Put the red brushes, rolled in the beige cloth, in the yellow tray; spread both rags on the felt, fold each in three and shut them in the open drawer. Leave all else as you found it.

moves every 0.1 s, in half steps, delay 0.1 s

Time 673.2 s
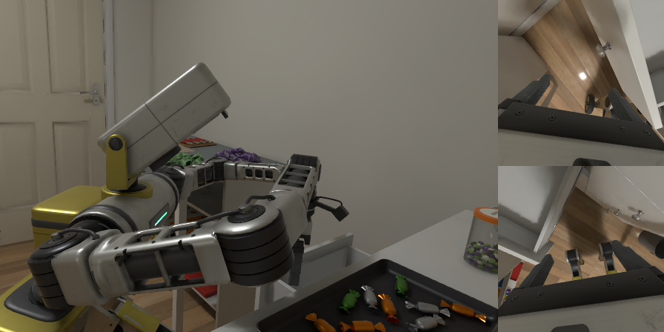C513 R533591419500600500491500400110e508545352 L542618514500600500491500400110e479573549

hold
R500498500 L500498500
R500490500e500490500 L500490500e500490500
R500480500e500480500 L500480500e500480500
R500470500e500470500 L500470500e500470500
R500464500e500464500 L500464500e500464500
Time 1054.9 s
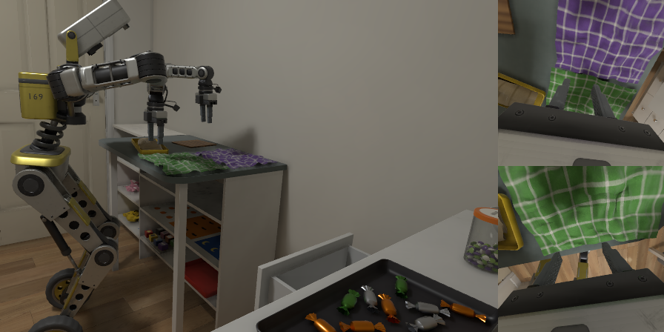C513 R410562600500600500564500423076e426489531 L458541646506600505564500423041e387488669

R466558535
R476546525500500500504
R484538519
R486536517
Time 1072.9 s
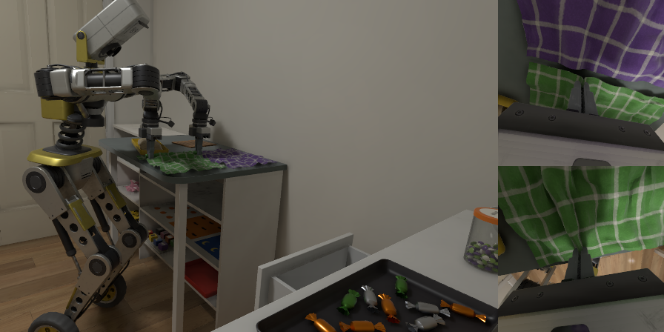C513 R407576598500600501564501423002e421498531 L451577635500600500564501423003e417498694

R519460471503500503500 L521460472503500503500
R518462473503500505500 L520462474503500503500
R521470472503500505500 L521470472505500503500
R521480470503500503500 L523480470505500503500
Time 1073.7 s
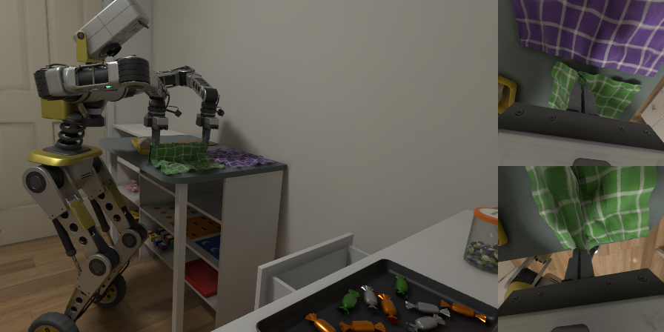C513 R415564586494600506564508424002e418494513 L460564624494600506564508424003e427491680

R526492467503500503500 L526492467505500503500
R529498463505500505500e485504458 L529500463505500503500
R529502463507500506500 L529504463505500505500
R528502465505500503500 L526502465505500505500
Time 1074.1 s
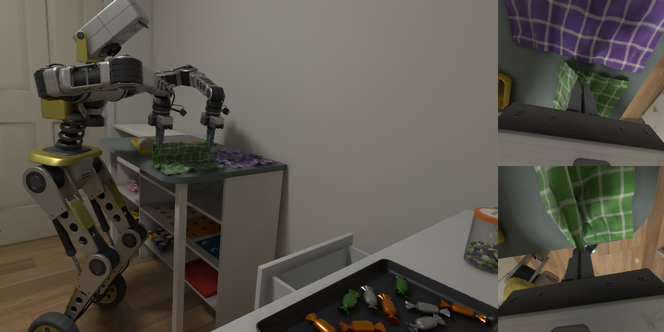C513 R420562579491599509564512424002e415495504 L466562617492599510564513424003e432491670

R517502479503500503500 L517502479
hold
hold
hold
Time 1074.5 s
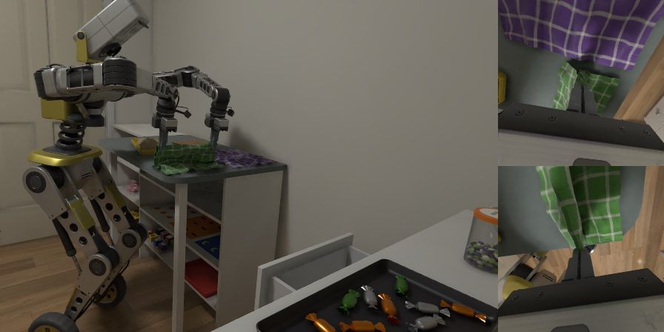C513 R424562575489599512563516424002e413496499 L469563612489599512563516424003e435492663

L500500500
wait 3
R498500500
hold
hold
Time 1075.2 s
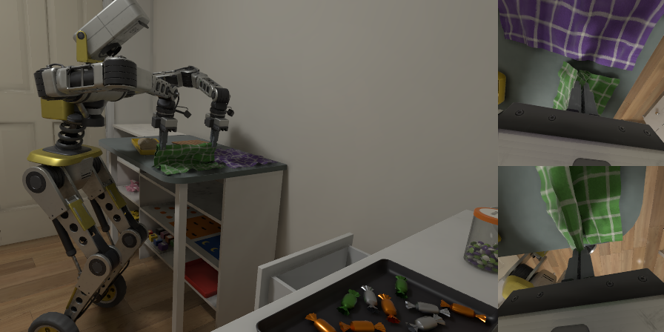C513 R424562575489599512563516424002e413496499 L469563612489599512563516424003e435492663

hold
R511506486502500502500 L511504486504500501500
R523512472503500503500 L521510470
R527516463505502503500 L525512460503502503500
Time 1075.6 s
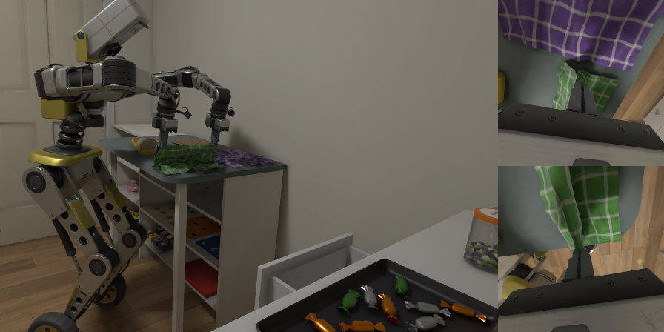C513 R425562574489599512563516424002e412497498 L470563611489599513564516425003e435492662

R526516465 L525514462503502503500
R524524466503500503500 L524522466505500503500
R523532468505500503500 L521530468505500503500
R521536468505500505500 L521536470505500503500
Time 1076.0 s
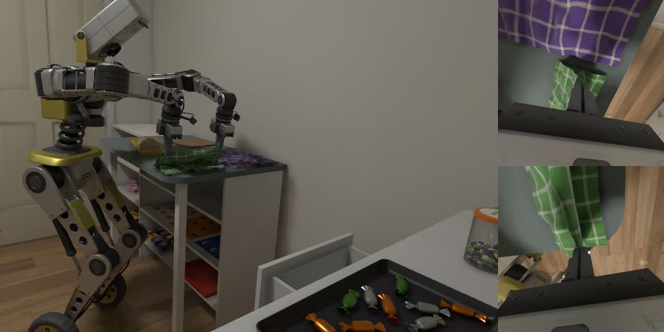C513 R430566566487598515563520425002e410501493 L475566603487598516563520425003e439496650

R521534472505500505500 L521536470505500503500
R517534477 L517534477503500503500
R512534482504500501500e495514493 L512534482503500503500
R509534486 L511534486
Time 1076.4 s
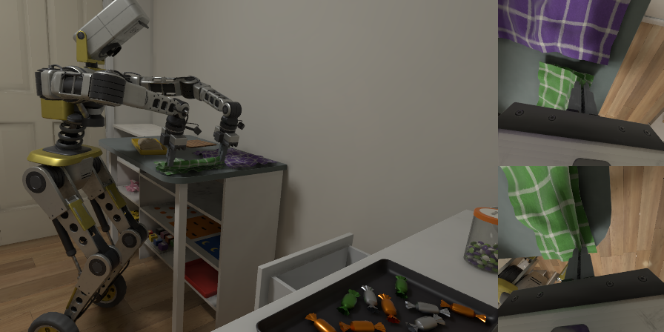C513 R435575560484597519562525425002e408506489 L480575597484597519562525426003e440503637

R509532486502500500500 L509532486502500500500
R506520491 L506520493
hold
hold
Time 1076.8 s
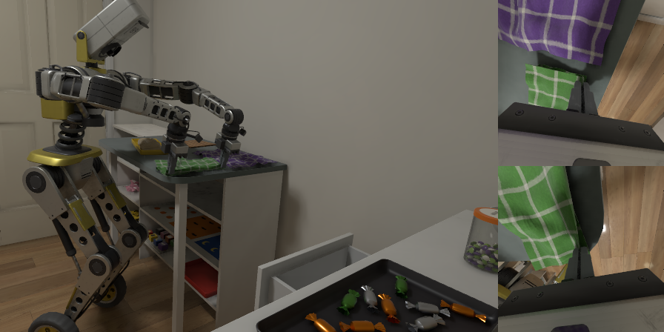C513 R436580558484597520562526426002e407509488 L481580595483596521562527426003e439509631

L500500500
R502500500
R505502495500500502500 L503504497501500496500
R508504492500500502510 L506506493503500495507
R506504491500498500507 L506504491
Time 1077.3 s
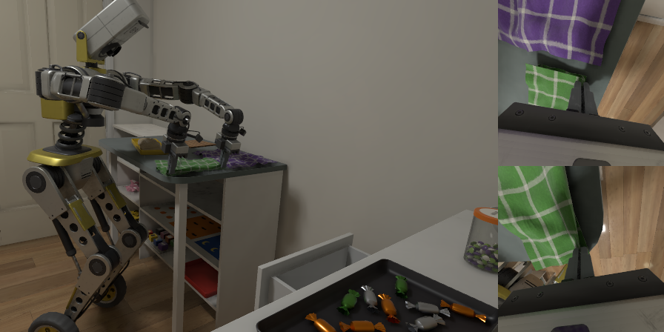C513 R437580558484597520562526426002e407509488 L482580595484597520562526426003e439509631

R504500493500500500507 L506500493500500498509
R506498493498500500500 L505498495498500498500
R505498495498500498500 L503496495
L503498497
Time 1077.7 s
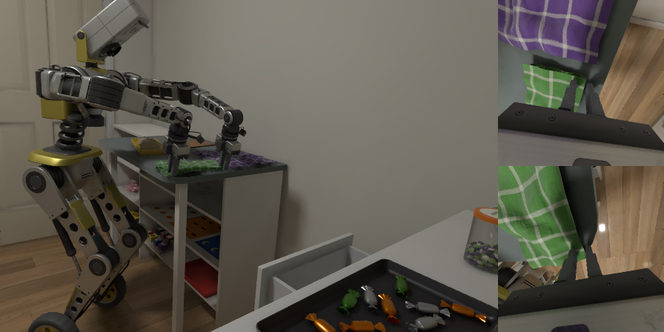C513 R438581556483597519562525426017e407509488 L483581593486597521563525426018e439509628

L500500498498500500500
hold
hold
hold
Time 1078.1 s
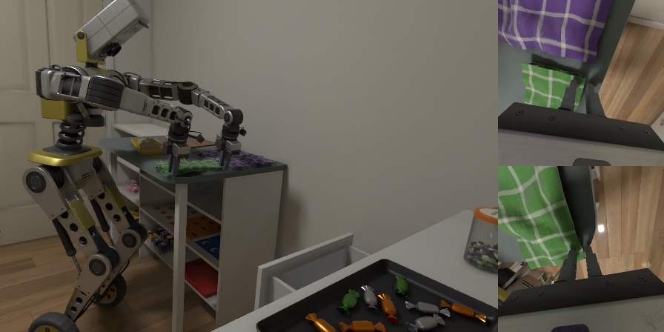C513 R438580555484597519562525426017e407509488 L483581593487597520563524426018e439509629

R503484497497500497503 L502484498498500498503e502482509
R503470495493500494504 L502470498495500495504e504470519
R503464495491500494500 L502464498493500492500e505466524
R503468497491502494510 L502466500493502492504
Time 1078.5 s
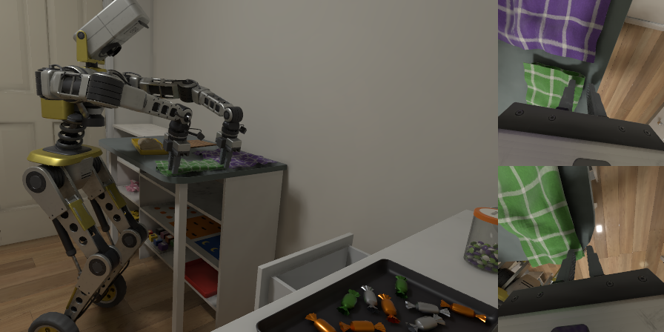C513 R439577555486598516563522425021e407507488 L483577592489598519563522426022e439506630

R505472507493512496500 L502468521493510492500
R508474520493522496510 L498466545495516493503
R509476524491526496500 L495466558495518493500
R509476524491528496509 L495466558497518493504
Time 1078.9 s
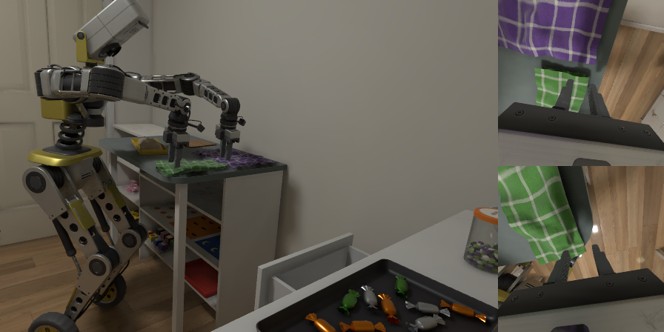C513 R440571556491599512557515419041e408502490 L483570597496599515559515421029e439499641

R507478524491528496500e513472525 L495468558497520493500
R507478524491528496510 L496468556497520493503
R507476524493528496500 L495468558497520493500
R507476522493528496509 L496468556497520493504e475474566
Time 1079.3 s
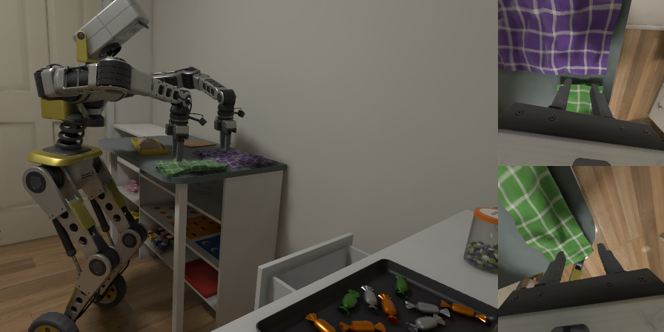C513 R442566561496600506539507408060e411497495 L482563609503599513548510413036e437493657

R507476522491528496500 L496468556495520493500
R509478524493528496507 L494468556497518493503
R510484527495530497500 L487480550498514498500
R510490527498534500507 L478490542500510500504
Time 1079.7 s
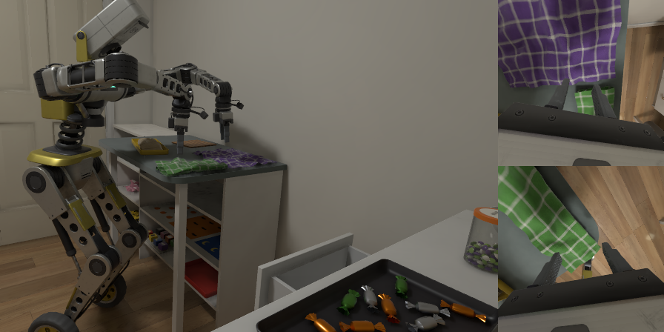C513 R443562566499600501522501402076e413493502 L481557620510599510537505407043e431488671

R510492527500536500500 L475496540500508502500
R512492529500534500506 L474496541499506504503
R512494529500534500500 L474496541499506504500
R512494529500536500507e508490530 L475498540499508504503
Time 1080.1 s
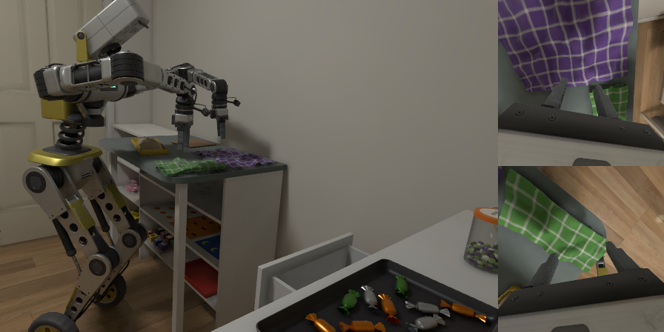C513 R446559572500600499494499400089e416492508 L476555630510599508529505404050e426488681

R512492527500536498500 L475498540500508502500
R512492527500534498507 L475496540500508502504
R512492529500534500500 L475496540500508502500
R512492529500534500506 L475496540499508504503e471500530
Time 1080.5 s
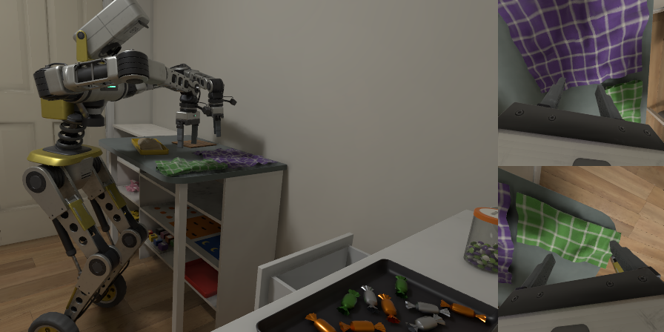C513 R448558577500600499471499404103e417490515 L471554638509599507524504403057e419490690

R512492529500534500500 L475496540499508504500
R511494525500532500500 L478496536500506502500
R507496516500520500500 L487498524
hold
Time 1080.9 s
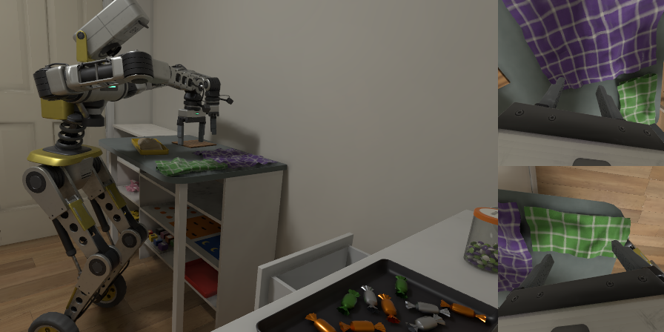C513 R451556584499600499445499416109e418490521 L466553647507600505518504402060e413491697

L500500500
L500500500
R500504502500502500500
R505524507500510500500
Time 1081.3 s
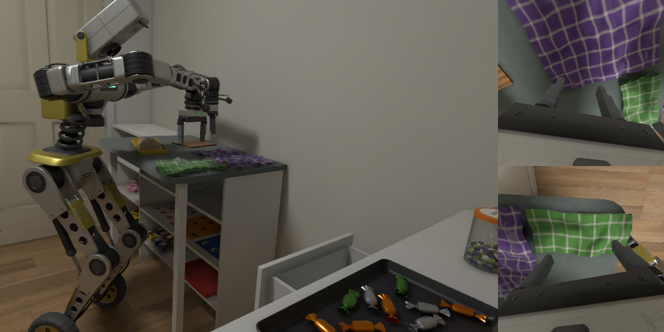C513 R451556585500600499443499418109e419490522 L465553648507600506518504402060e412491697

R511548515500520498500
R514558520502524498500e509528524
R515558518502524500500e507528524 L500500500500502500500
R513558517500522500500e506528528
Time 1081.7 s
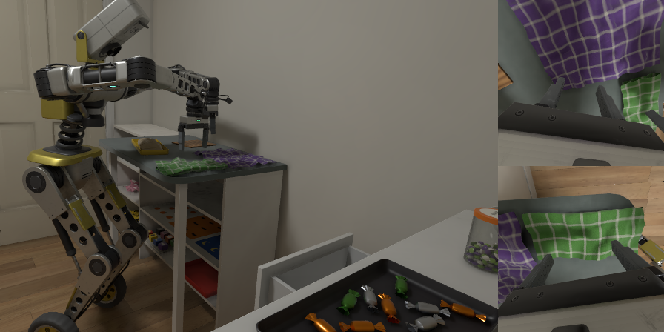C513 R453564588500600500433500425109e420494525 L465553648507600506518504402060e412491698

R513558517500522498500
R508548512500514498500
R503536505
R500532500
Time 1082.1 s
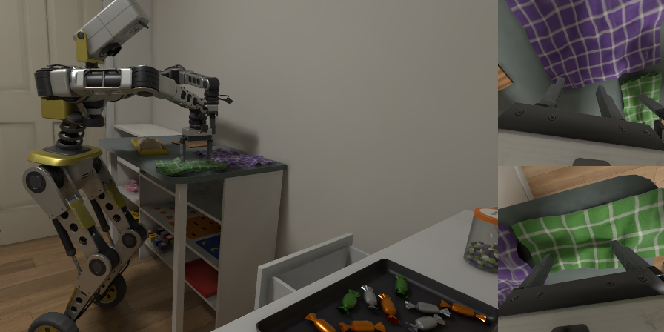C513 R455575591500600500424500435109e421500531 L465553648507600506517504402060e412491698

R500530500
R500520500
R500506500
hold
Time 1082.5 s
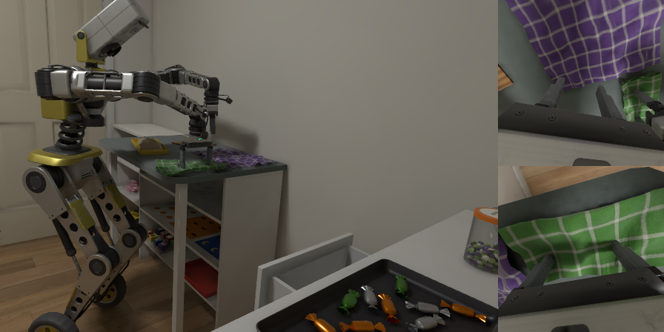C513 R455581591500600500423500436109e421504531 L465553648507600506517504402060e412491698

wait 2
R500502500
hold
R500504500
R500504500
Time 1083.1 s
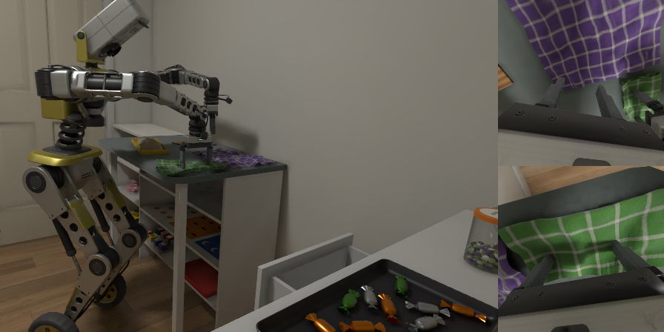C513 R455582591500600500423501436109e421504531 L465553648507600506517504402060e412491698

R500504500
R498504502
R492504507500492500500
R487504513500484502500
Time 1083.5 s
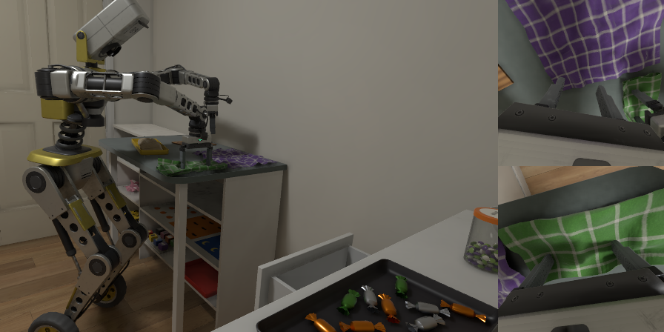C513 R455582591500600500424500435109e421504531 L465553648507600506517504402060e412491698

R482504517500482502500
R480504518502482500500
R478504518502480500500
R478504516500480500500
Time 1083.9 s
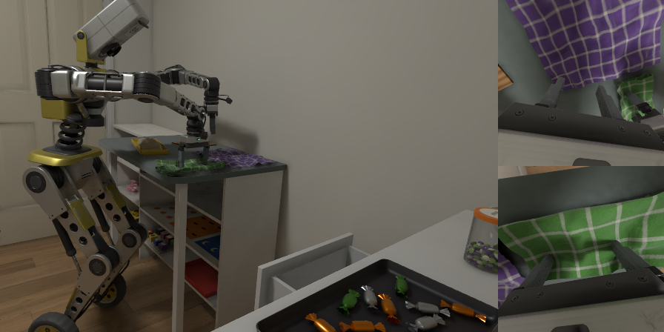C513 R452582594500600500433500426109e421505533 L465553648507600506517504402060e412491698

R478504516500480500500
R476504515500480502500
R476504515502480502500
R475504513502480500500
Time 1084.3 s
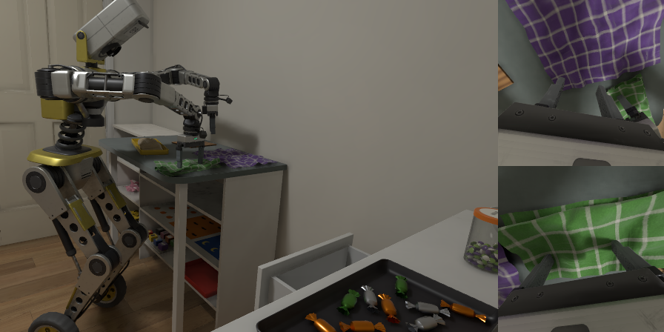C513 R448582597500600500444500417109e421505534 L465553648507600506517504402060e412491698

R475504513500480500500
R475504513500480502500
R475504511500482502500
R476504509500482500500
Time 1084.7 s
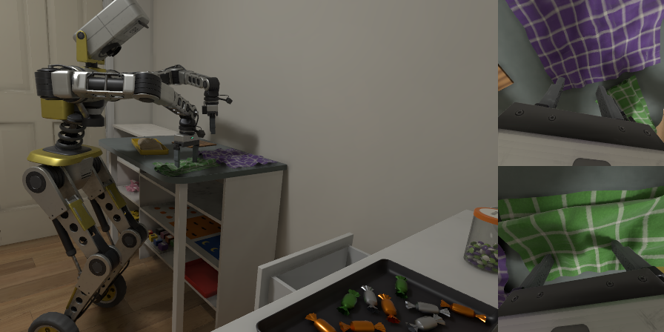C513 R443582599500600500456500410109e421504535 L465553648507600506517504402060e412491698

R474504509502480500500
R474504509502480502500
R474504509500480502500
R474504509500480500500
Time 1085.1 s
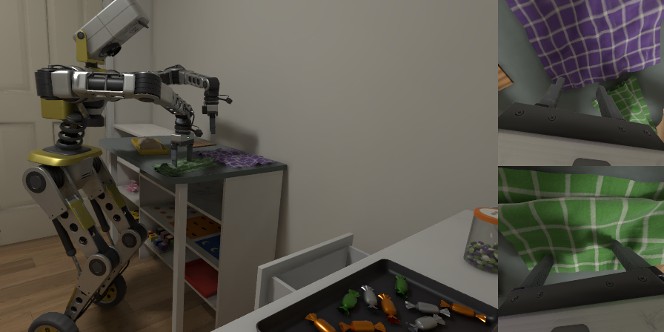C513 R438582601500600500469500405109e421504535 L465553648507600506517504402060e412491698

R474504507502482500500
R476504505502484500500
R483504502502488502500
hold
